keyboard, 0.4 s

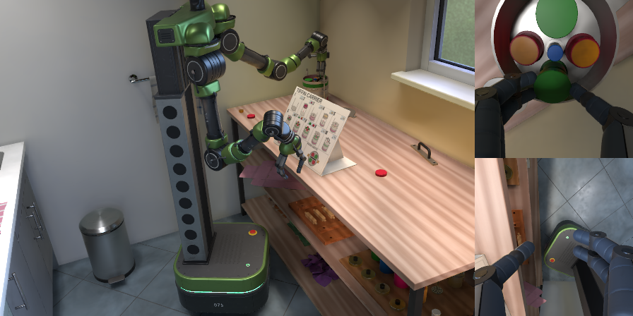R 130 861 1529, -1 100 0, -89 -1 -45, 48, tips 0 -33 146, 12 32 146, -12 32 147. L 423 811 2569, -1 100 -1, 38 1 92, 40, tips 0 28 145, 12 -29 146, -12 -29 146. Base. Camera 1762, -4 45 89, 100 9 0

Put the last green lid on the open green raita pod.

L> f1 x15
